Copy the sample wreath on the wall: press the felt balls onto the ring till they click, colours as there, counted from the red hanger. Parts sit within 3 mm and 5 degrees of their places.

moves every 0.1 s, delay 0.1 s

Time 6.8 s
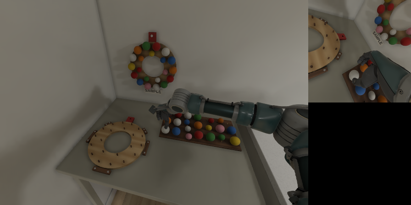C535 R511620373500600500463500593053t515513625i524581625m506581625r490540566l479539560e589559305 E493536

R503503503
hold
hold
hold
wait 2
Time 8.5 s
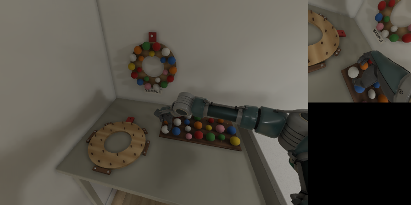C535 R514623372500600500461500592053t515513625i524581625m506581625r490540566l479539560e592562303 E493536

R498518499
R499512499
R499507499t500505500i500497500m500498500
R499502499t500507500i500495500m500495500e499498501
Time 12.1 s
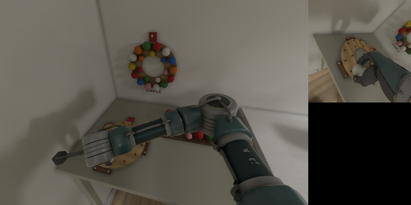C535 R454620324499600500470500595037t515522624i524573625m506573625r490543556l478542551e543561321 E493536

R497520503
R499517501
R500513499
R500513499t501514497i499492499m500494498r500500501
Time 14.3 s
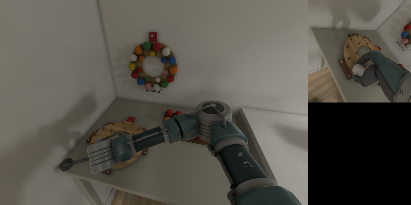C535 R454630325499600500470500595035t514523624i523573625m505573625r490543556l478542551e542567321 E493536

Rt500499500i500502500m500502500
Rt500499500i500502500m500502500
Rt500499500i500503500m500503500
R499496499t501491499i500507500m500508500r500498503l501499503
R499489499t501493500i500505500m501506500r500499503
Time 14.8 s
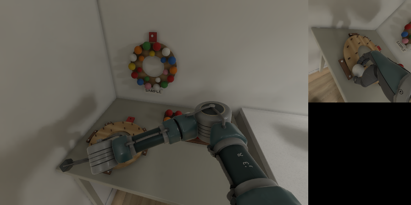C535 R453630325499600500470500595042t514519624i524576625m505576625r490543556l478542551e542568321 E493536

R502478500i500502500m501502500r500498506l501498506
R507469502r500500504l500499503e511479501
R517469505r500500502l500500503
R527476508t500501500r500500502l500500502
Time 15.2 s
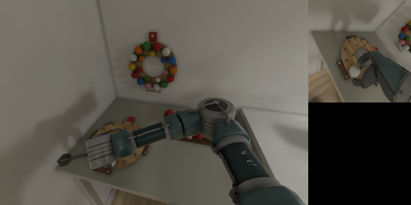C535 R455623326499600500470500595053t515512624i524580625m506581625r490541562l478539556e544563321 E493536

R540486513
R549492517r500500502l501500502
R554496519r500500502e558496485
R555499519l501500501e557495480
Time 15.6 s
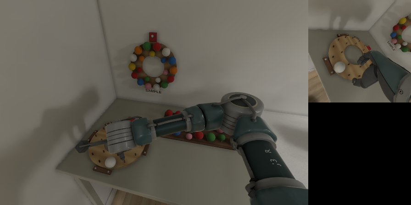C535 R469616331499600500470500595053t515513624i524580625m506580625r490541564l478539558e560559319 E493536

R555500519r500499501
R555500519r500499501
R555499519
R555500519
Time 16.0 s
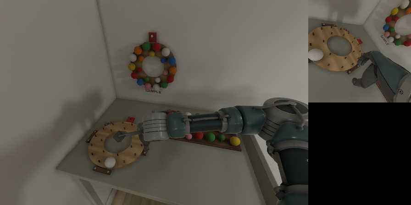C535 R492616340499600500470500595052t515513624i524580625m506580625r490540566l479539559e583558310 E493536

R555500519
R556499519
R555499519
R555499520
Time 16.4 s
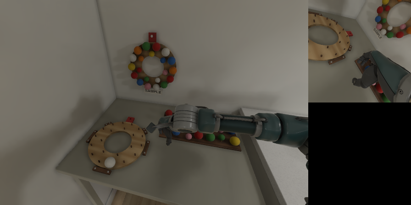C535 R514616348500600500470500595052t515513624i524580625m506580625r490540566l479539559e600559296 E493536

R555500520
R556500519
R556499519
R555499519
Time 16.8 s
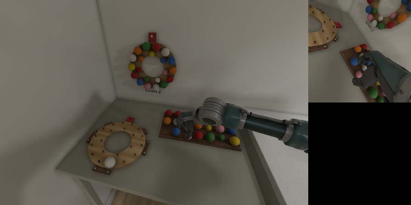C535 R536616356500600500470500595052t515513624i524580625m506580625r490540566l479539559e611560283 E493536

R555499519
R555499519
R555499519
R555499519
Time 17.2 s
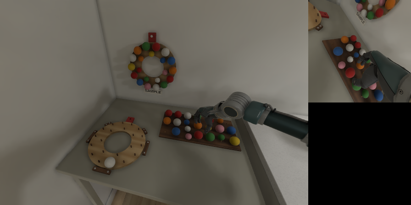C535 R559616365500600499470500595052t515513624i524580625m506580625r490540566l479539559e616560275 E493536

R552501518
R546503516
R535507512501500499500
R524511508
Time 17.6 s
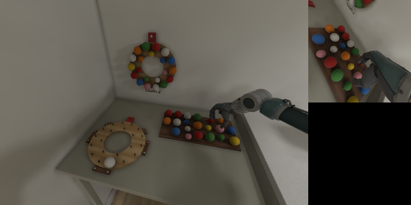C535 R580617373499600499470501595052t515513624i524580625m506580625r490540566l479539559e617561272 E493536

R513511504
R505506501
hold
hold
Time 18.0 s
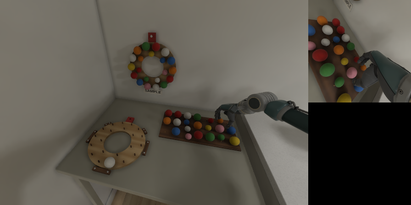C535 R587621375500600500470500595052t515513624i524580625m506580625r490540566l479539559e616562273 E493536

hold
R498510498
R498521497
R498526497
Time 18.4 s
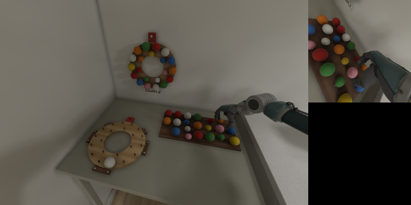C535 R587624375500600500470500595052t515513624i524580625m506580625r490540566l479539559e616562273 E493536

R499520498
R499512499
R499506499t500503500i500497500m500497500
R499503499t500505500i500495500m500495500
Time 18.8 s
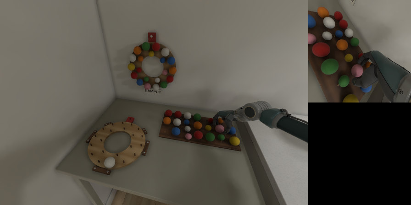C535 R587631375500600500470500595052t515513624i524580625m506580625r490540566l479539559e616564273 E493536

Rt500505500i500495500
Rt500504500i500495500m500495500
Rt500504500i500495500m500495500
Rt500504500
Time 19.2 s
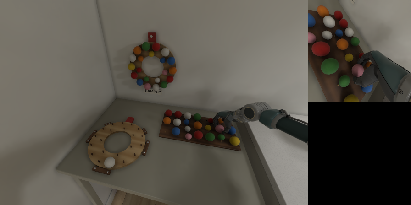C535 R587632375500600500470500595041t515519624i524574625m506574625r490540566l479539559e616565274 E493536

R499498498t500503500i500499500m500499500
R499492498t501510498i499496499m500497499r500500498l500500498
R498484498t501516497i499493499m500494498r500500497
R493471497t501516496i499492498m500493497r500500497l501500497
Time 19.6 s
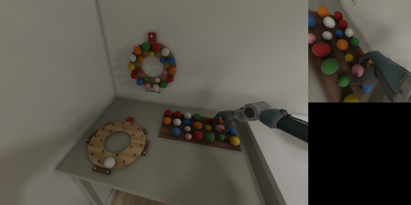C535 R587630374500600500470500595037t515521624i523573625m506573625r490540565l479539558e616565273 E493536

R487463495t501517496i499490498m500491497r500500497
R475467492m500491498r500500497l501501498
R465479489i499490498r500500497l500500498
R453490485r500500497l500500498
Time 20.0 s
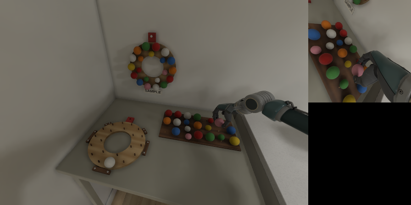C535 R580618373500600500470500595036t515521624i524572625m506572625r490540561l479540555e617562272 E493536

R446494484e497496508
R442497482r500501497l500501498
R442499482
R442501481
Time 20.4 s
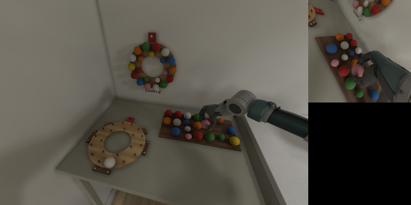C535 R559616366500600500470500595036t515521624i524572625m506572625r490541558l479540553e616561275 E493536

R442500482r500501499l500501498
R442500481
R442499482e481500528
R441499482r499502499e478500530
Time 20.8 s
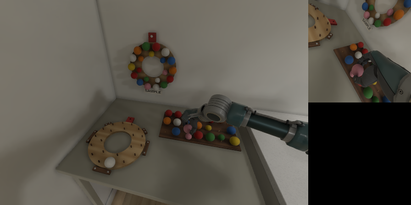C535 R537616359500600500470500595036t515521624i524572625m506572625r490542556l478542551e611562283 E493536

R442499482e475502531
R442500481t500514498i499492499m500493498e471504532
R442500481t501516497i499491499m500492498e467503533
R442500482t501517496i499490498e464501533
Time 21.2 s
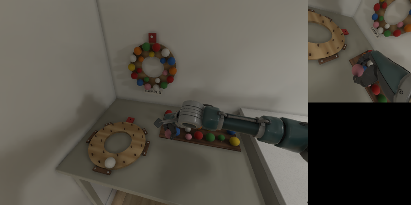C535 R514617352500600500470500595036t515521624i524572625m506572625r490543556l478542551e601563295 E493536

R442500482t501516497i499491498
R442499482t501513497i499493498m499494498
R442499481t501511498i499494499m499495498
R443500481t501510498e450503525
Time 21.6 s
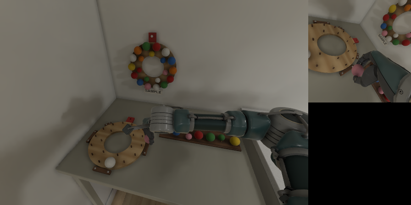C535 R491616345500600500470500595036t515520624i524572625m506571625r490543556l478542551e584564309 E493536

R443500482t501513498e448501522
R443500482t501515497i500492498m500493498e445499519
R442499482
R442499482
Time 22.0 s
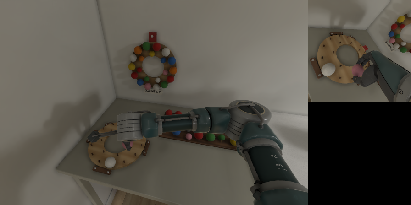C535 R468616337500600500470500595036t515520624i524572625m506571625r490543556l478542551e563564318 E493536

R443499482
R449502483t501516496e448503502
R457504486e456503499
R469508490i499492498e469503498
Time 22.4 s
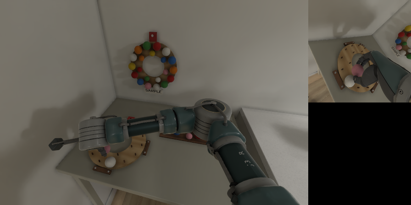C535 R447616331500600500470500595036t515521624i524572625m506571625r490543556l478542551e540566321 E493536

R480510493t500514497
R490507496t500512498i499493499m500495499
hold
hold
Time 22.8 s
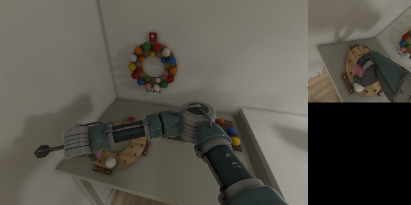C535 R440620329500600500470500595037t515520624i524572625m506572625r490543556l478542551e530567320 E493536

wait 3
R500500499
hold
hold
R501508499
R502516500t502513498m500494498
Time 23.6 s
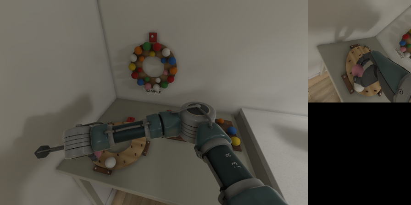C535 R440620329500600500470500595037t515520624i524572625m506572625r490543556l478542551e530567320 E493536

R502520500
R501516500
R500514499
R499512499t501516497i499491498m500493498
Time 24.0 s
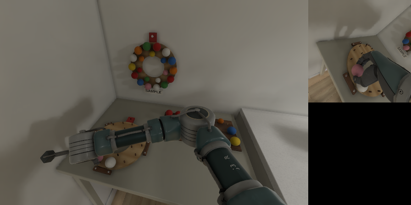C535 R441627329500600500470500595037t515520624i524572625m506571625r490543556l478542551e531571320 E493536

R499512499t502527493i498486497m500488496r500500501l500500501
R500512499t502533490i498483496m500485495
R500511499
R500514499t504537487i498480495m499483494r500500499
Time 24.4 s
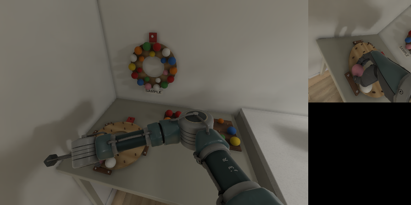C535 R440631329500600501470499595035t515521624i524571625m506571625r490543557l478542551e531574320 E493536

R500514499t504541484i497478494m499481493l501500499
R500512499t505545481i497477493m499479492
R501507499t505543482i497478493m499480492e499500500
R501502499t505541484i497479494m499481493e500496501
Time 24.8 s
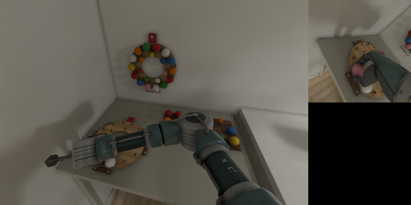C535 R440631330499600501470499595034t515522624i524571625m506570624r490543556l478542551e530575320 E493536

R501499499t504537486i497481494m500483494
R501496499t503533489i498483495m500485495
Rt503529491i499485496m500487496
Rt502524493i499488497m500489496
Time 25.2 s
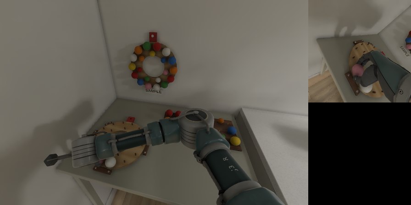C535 R441630329500600500470500595035t515522624i524571625m506571625r490543556l478542551e531573320 E493536

Rt502522495m500490497
Rt502521495i498489498
R499498499
R499499499t501511498i499494499m500495499
R499501499t500501500i501500500m500499500
R500503499t500499500i501501500m500501500
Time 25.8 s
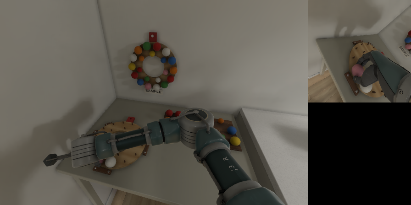C535 R441630329500600500470500595037t515520625i524572626m506571625r490543556l478542551e531573319 E493536

Rt500499500i500502500m500502500
Rt500499500i500502500m500502500
Rt500498500i500503500m500503500
R499496499t500493500i500507500m500508500r500499504l500499503
R499489499t500494500i499506500m500506500
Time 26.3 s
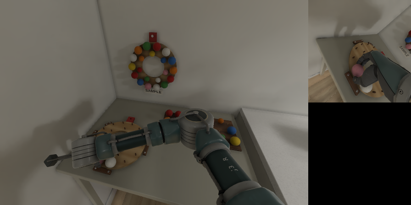C535 R441630329500600500470500595042t515518625i524575626m506574626r490543556l478542551e531573320 E493536

R502479499t500502500i499498500m500498500r500497504l501498506
R508470500r500499505l500499503
R517469503500502500500r500499505e516483503
R528476505500503500500t500502500m501499500r500500504l500500502e526484503
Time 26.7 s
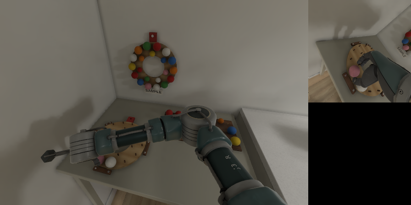C535 R442623329500600501470499595045t515516625i523576626m506576626r490540561l478540556e533570320 E493536

R539486508500504500500e537489502
R548493509499505500500
R553496511499505500500r500500501l501500502
R555498511500505499500
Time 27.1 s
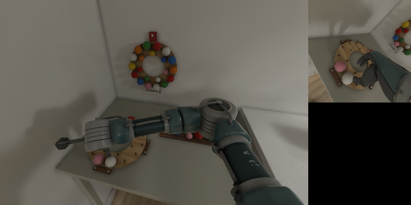C535 R456615332500600500475500597042t515518625i523575626m507575626r490540565l478540558e546564321 E493536

R555500511500504499500e554497488
R555500510500504500500e553496485
R555500511500504500500e553496481
R555501510500505499500e552501478
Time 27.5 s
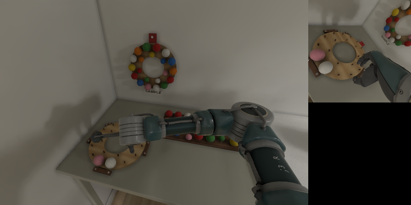C535 R479617337500600500481500598042t515518625i523575626m507575626r490540566l479539559e568565316 E493535

R554498511500505499500e550496475
R554501510500505500500e546497472
R555499512500504500500
R555499511500504500500
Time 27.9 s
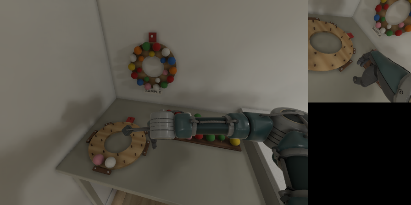C535 R501616342500600500487500599042t515518625i523575626m507575626r490540566l479539559e587563307 E493536

R555499511500505500500
R554500511500505499500
R554500511500505499500e532495464
R554500511500504500500
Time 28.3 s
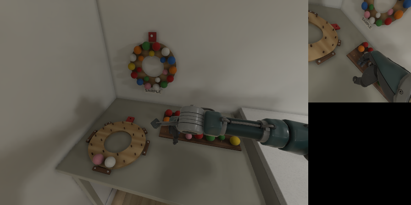C535 R523616348500600500494500600042t515518625i523575626m507575626r490540566l479539559e603563293 E493536

R555499511500504500500
R555499511500505500500
R555499511500505500500
R555499511500505500500
